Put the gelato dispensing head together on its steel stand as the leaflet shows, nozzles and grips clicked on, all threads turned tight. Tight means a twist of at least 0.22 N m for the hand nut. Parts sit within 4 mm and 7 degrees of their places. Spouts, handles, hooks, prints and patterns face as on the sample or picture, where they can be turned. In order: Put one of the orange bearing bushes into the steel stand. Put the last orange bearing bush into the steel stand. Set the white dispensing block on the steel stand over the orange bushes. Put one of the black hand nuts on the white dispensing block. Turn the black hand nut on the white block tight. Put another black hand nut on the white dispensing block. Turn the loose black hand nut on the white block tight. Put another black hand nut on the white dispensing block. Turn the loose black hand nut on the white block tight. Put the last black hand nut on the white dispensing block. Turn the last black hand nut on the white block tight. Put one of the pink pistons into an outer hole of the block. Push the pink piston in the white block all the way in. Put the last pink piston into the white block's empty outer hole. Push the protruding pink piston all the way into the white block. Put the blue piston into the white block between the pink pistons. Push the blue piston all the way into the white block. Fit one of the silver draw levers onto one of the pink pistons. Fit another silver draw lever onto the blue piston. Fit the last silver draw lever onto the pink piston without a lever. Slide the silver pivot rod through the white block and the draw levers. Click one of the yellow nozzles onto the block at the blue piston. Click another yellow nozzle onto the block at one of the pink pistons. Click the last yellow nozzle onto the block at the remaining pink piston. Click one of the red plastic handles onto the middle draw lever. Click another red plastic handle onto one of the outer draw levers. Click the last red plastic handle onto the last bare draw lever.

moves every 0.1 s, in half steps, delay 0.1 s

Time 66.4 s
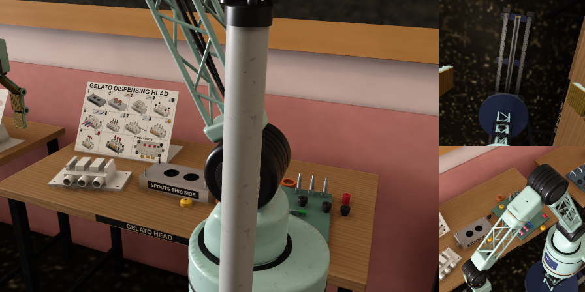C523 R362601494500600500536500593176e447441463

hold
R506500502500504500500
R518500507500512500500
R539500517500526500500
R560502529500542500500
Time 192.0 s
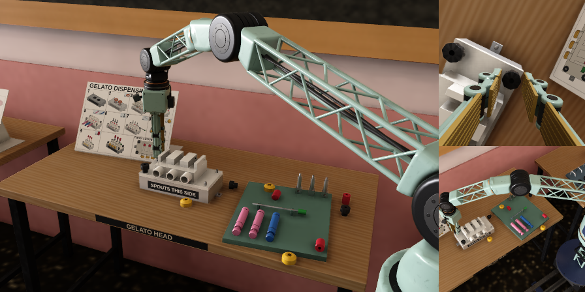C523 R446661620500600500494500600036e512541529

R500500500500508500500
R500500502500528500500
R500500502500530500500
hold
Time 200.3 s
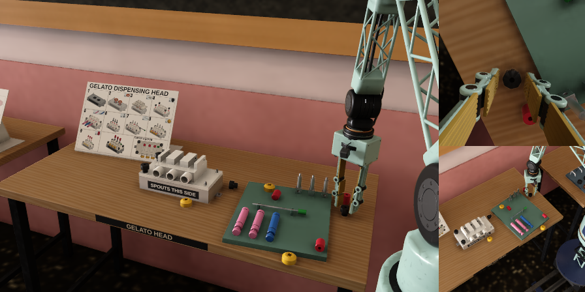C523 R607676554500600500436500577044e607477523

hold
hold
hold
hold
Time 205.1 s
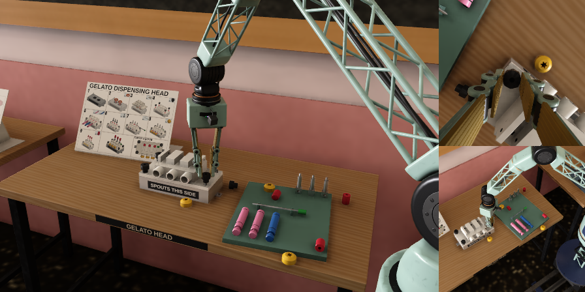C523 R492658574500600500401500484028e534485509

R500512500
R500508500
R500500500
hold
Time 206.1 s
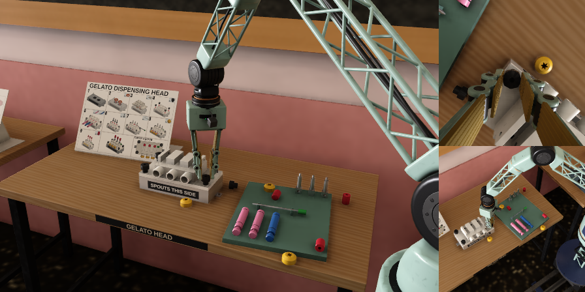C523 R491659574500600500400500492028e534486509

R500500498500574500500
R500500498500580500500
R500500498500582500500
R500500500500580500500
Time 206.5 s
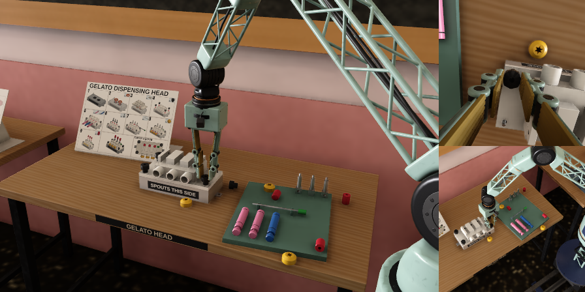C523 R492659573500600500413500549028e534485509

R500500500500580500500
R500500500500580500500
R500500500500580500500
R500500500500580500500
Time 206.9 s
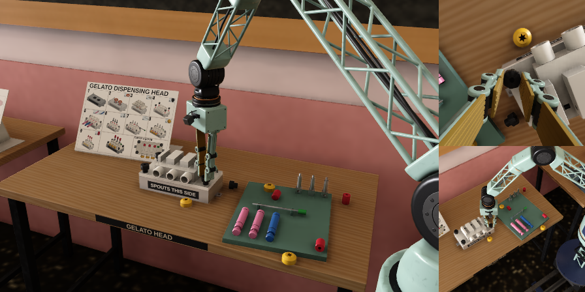C523 R492659573501600500457500590028e534485509

R500500500500580500500
R500500500500582500500
R498500500500582500500
R498500500500580500500
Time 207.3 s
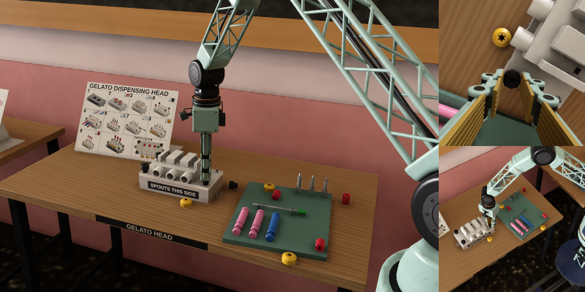C523 R492659573500600500517500599028e534486509

R500500500500580500500
R500500502500580500500
R500500502500580498500
R500500502500580498500
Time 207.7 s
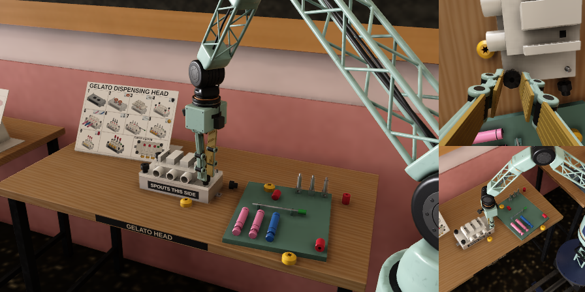C523 R492659573501600499570500571028e534486509

R500500502500582500500
R500500502502582500500
R500500502502580498500
R500500502502580498500
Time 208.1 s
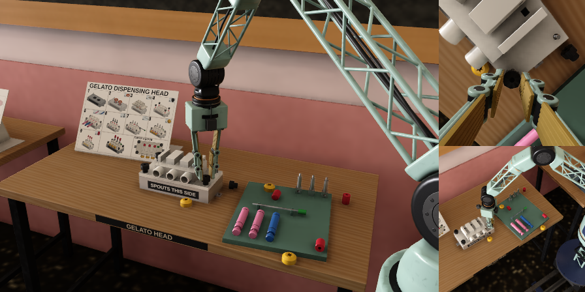C523 R492660573500600499598500517028e534486509

R500500502502580500500
R500500502502580498500
R502500502500580498500
R502500502500580498500
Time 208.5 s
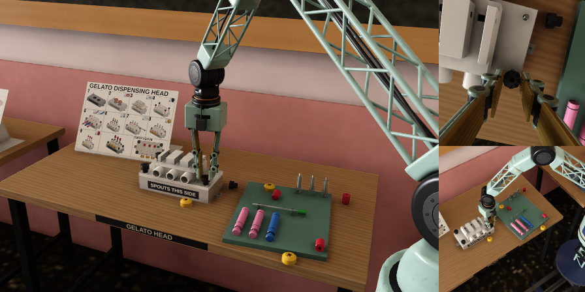C523 R491660573500600499591500458028e534486509

R502500502500580498500
R502500502502582498500
R502500502500582498500
R502500502500580498500
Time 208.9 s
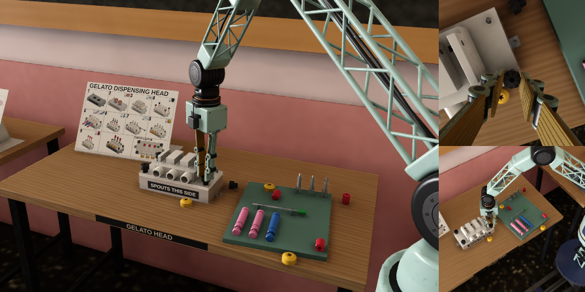C523 R491660573500600499556500417028e534486509

R502500502500580498500
R502500500500580498500
R502500500500580498500
R502500500500580498500
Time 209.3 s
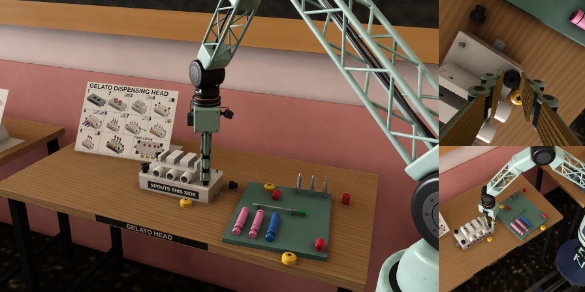C523 R491660573500600499490499400028e534486509

R502500500500578498500
R502500500500574498500
R502500500500556498500
R502500500500526498500
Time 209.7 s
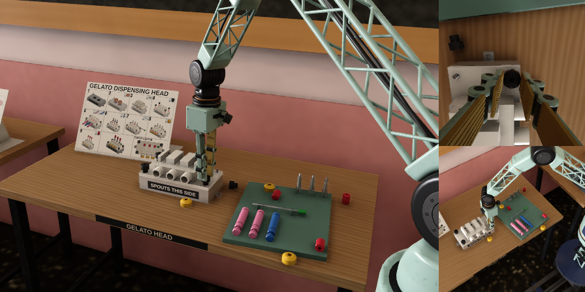C523 R491660573499600500442499419028e534486509

hold
hold
R502500500500496498510
R502500500500490496508
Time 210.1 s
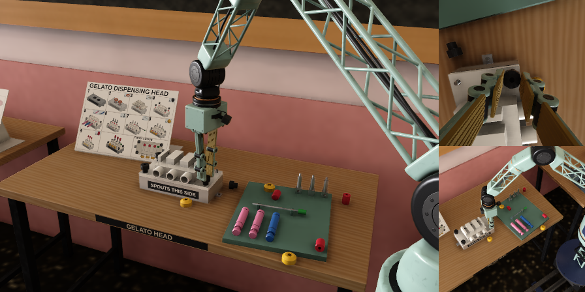C523 R491660573500600500440499420028e534486509

R502500500500468496500
R500500500500442498500
R500500500500426500500
R500500500500420500500
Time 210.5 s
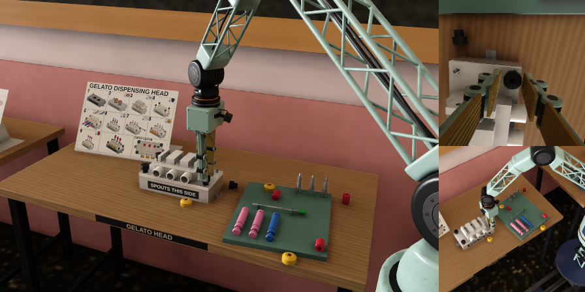C523 R492660574501600500473500404037e534486509

R500500500498420500500
R500500498498420500500
R500500500500418500500
R500500500500418500500
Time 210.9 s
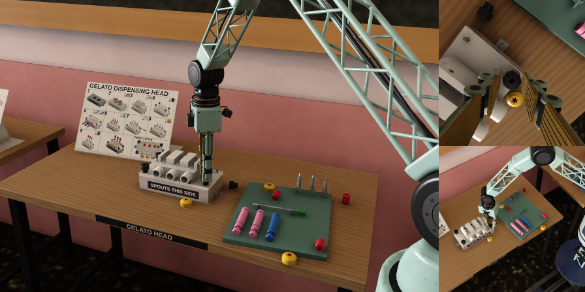C523 R492660573501600500534500406037e534486509

R500500500498420500500
R500502500498420500500
R500500500500420500500
R500500500500420500500
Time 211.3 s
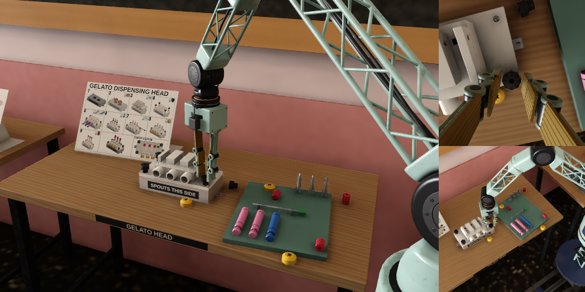C523 R492660573501600500582499443037e533486509

R500500500498418500500
R500500500498418500500
R500500500500420500500
R500498500500420500500
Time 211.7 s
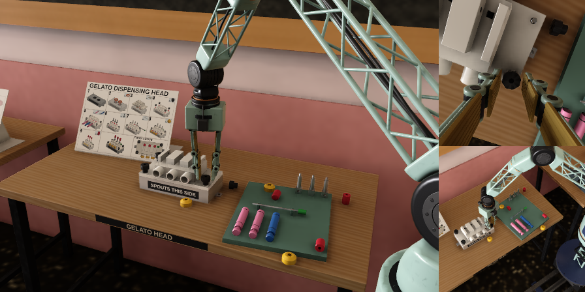C523 R492660573501600500600499501037e533486509

R500500500498420500500
R500500500498420500500
R500500500500418500500
R500500500500418500500
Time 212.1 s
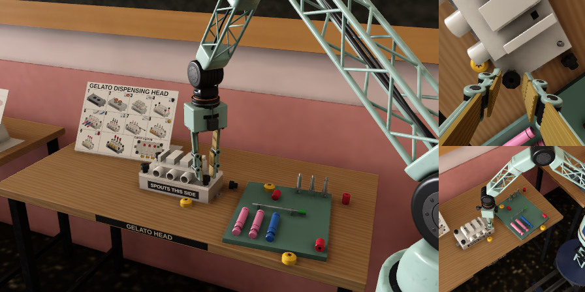C523 R492660573501600500581499558036e533486509

R500500500498420500500
R500500500498420500500
R500500500500418500500
R500500500500418500500
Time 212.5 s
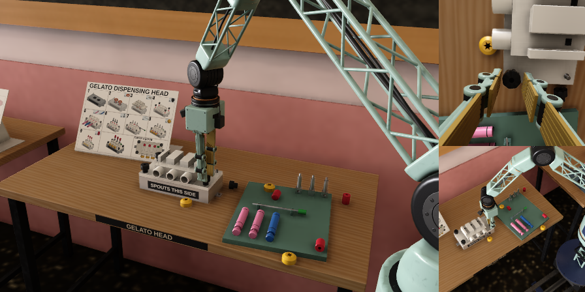C523 R492660573502600500540500592037e533486509

R500500500498420500500
R500500500498420500500
R500500500498420500500
R500500500500420500500
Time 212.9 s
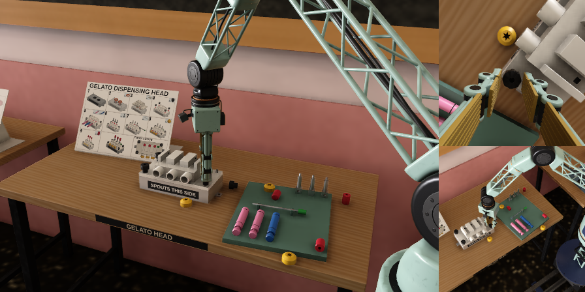C523 R492660573502600500472501596036e533486509

R500500500500420502500
R500500500498418502500
R500500500498418500500
R500500500500420500500
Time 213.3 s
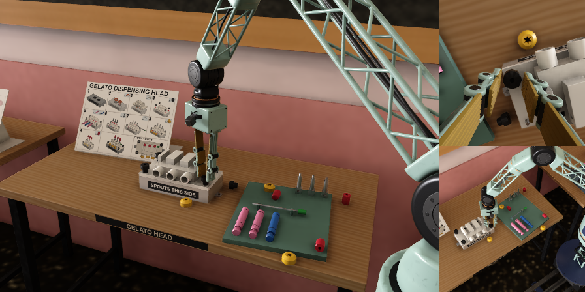C523 R492660573501600500421501562037e533486509

R500500500500420500500
R500500500500418500500
R500502500498418500500
R500500500498422500500
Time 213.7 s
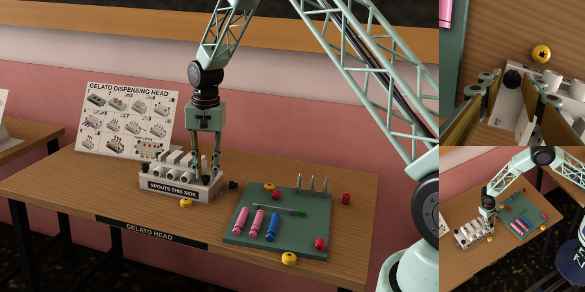C523 R492660573501600500400501505037e533486509

R500500502500428500500
R500500500500444500500
R500502500500472500500
hold
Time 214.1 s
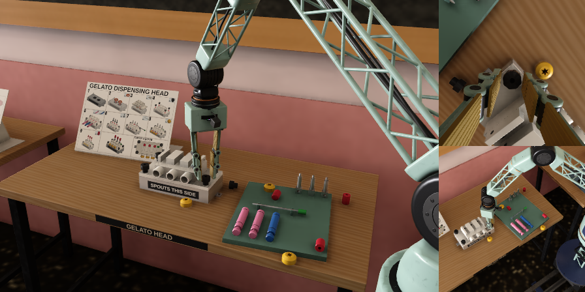C523 R492660573501600500406501465037e533486509

R500502500500504500500
R500500500500506500487
hold
R500500500500516500500
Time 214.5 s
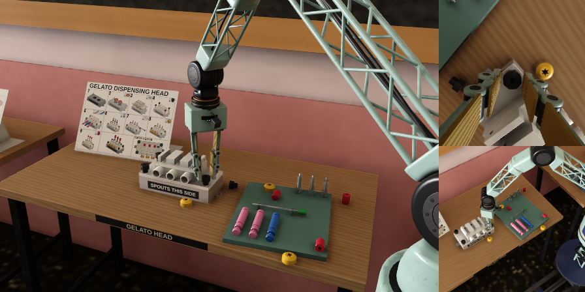C523 R492660574501600500406501467033e533486509

R500500500500542500500
R500500500500564500500
R500500500502576500500
R500500500502580500500
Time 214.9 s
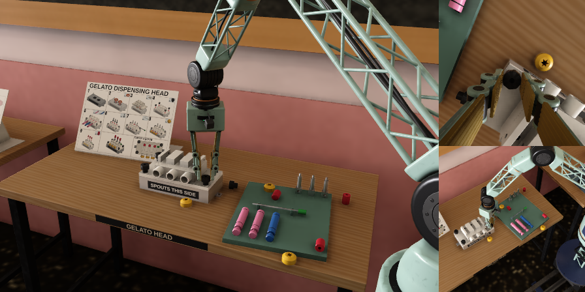C523 R491660573501600500400501510030e533486509

R500500500500582500490
R500500500500582500500
R500500500500580500500
R500500500502580500500
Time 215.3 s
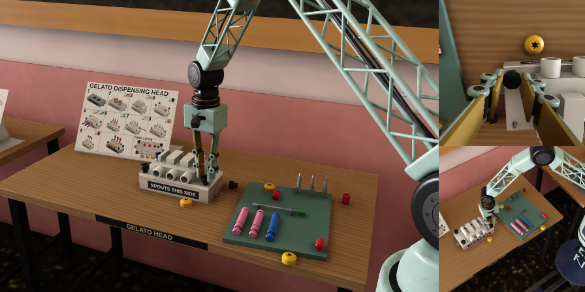C523 R492660573501600500424501565029e533486509

R500500502502582500500
R500500502502582500500
R500500502502580500500
R498500502502580500500
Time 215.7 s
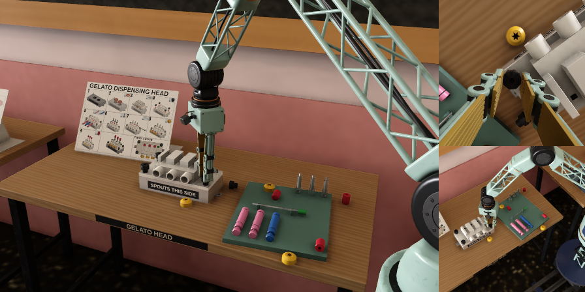C523 R492660573501600499476501597029e533487509

R498500502502580500500
R498500502502582500500
R500500502502582500500
R500500502502580500500
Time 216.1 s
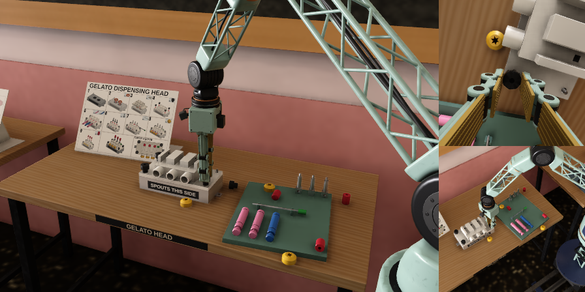C523 R492660573501600499537501593029e533487510

R500500502502580498500
R498500502504582498500
R498500502504582498500
R500500502504582500500
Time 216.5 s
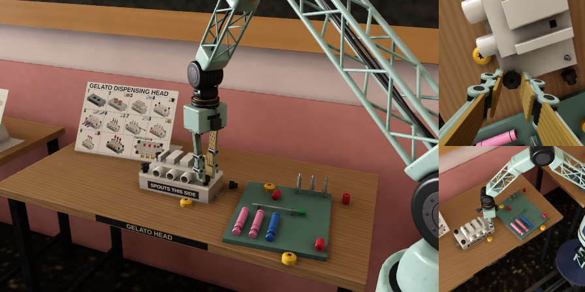C523 R492661573502600499584499554029e533487510

R500500502502580500500
R500500502502580500500
R500500502502582498500
R500500502502582498500
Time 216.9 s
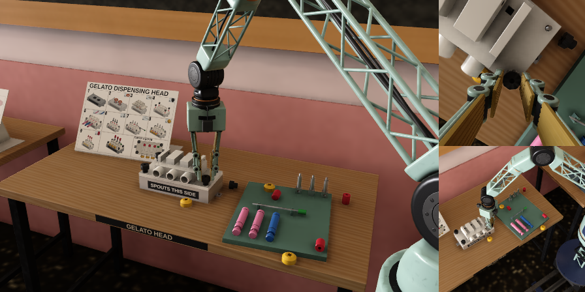C523 R491661573501600499600499496029e533487510

R500500502502580498500
R500500502502580500500
R500500502502582500500
R500500502502582500504
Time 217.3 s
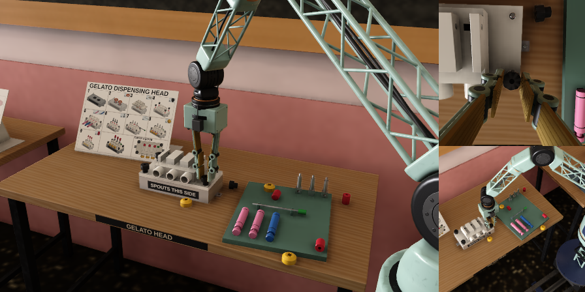C523 R492661573501600499579499439028e533487510

R500500502502582498500
R500500502502580498500
R500500502502580498500
R500500502502582500500
